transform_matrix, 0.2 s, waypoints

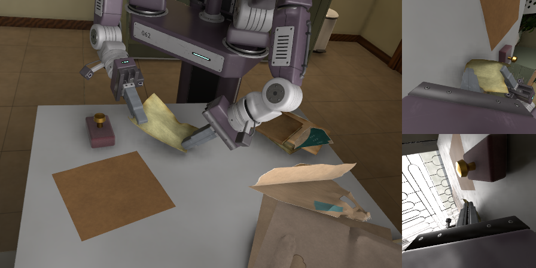R 488 123 53, 44 81 -39, -24 -31 -92, 2. L 446 235 17, 15 -65 -74, 17 -72 67, 0. Camera 1051 521 559, -73 -31 -61, -49 86 16
right matrix: 0.864 -0.236 0.445 0.488 -0.501 -0.310 0.808 0.123 -0.053 -0.921 -0.386 0.053; gripper: 0.002
left matrix: 0.975 0.166 0.151 0.446 0.224 -0.724 -0.652 0.235 0.001 0.669 -0.743 0.017; gripper: 0.000

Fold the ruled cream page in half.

right matrix: 0.812 -0.410 0.416 0.489 -0.537 -0.242 0.808 0.120 -0.231 -0.879 -0.417 0.048; gripper: 0.000
left matrix: 0.974 0.170 0.147 0.446 0.225 -0.728 -0.648 0.235 -0.003 0.664 -0.748 0.014
